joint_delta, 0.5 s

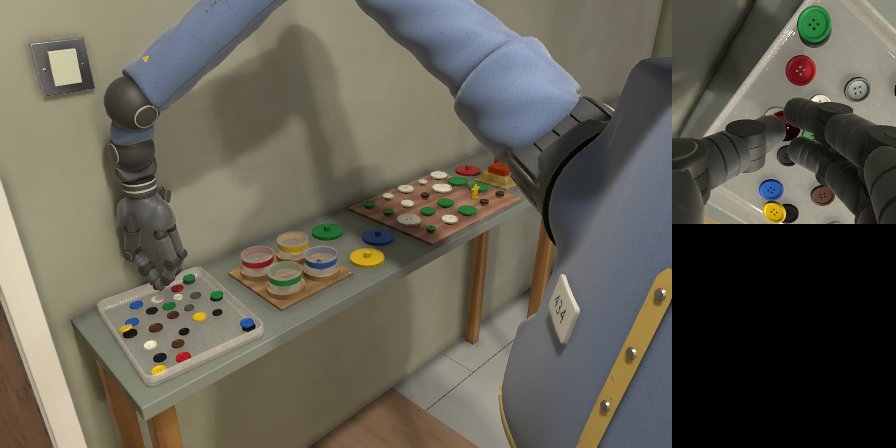R joints -40 135 11 103 -46 24 -27, 718 -561 58, 0 0 -100, -94 34 0, 0, tips 0 -10 176, 15 9 178, -15 14 178. Torso joints 553. Base. Camera 387 376 612, -2 -90 -44, -100 4 -3

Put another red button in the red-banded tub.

R514500495504492507496500t500504498i500498499m500494498 B500500500
